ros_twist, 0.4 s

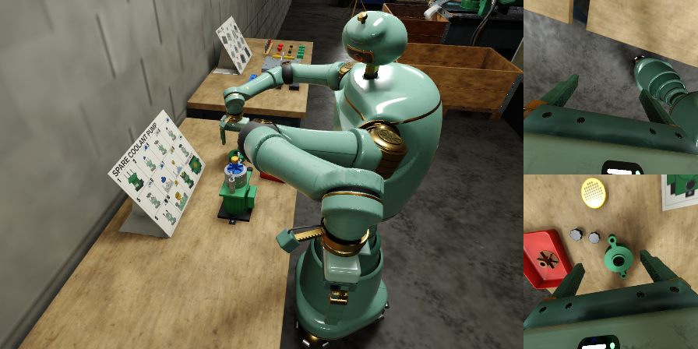R 513 -222 111, -1 0 -100, 99 -14 0, 100. L 205 580 360, 0 0 -100, 0 -100 0, 110. Base. Camera 299 899 853, 7 -78 -63, -99 -10 2

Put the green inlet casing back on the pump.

right_twist: {linear: {x: 0.015, y: -0.092, z: -0.104}, angular: {x: 0.00, y: -0.01, z: 0.19}}
right_gripper: {position: 0.100}
left_twist: {linear: {x: 0.000, y: 0.000, z: 0.000}, angular: {x: 0.00, y: 0.00, z: 0.00}}
left_gripper: {position: 0.110}
cmd_vel: {linear: {x: 0.000, y: 0.000}, angular: {z: 0.000}}
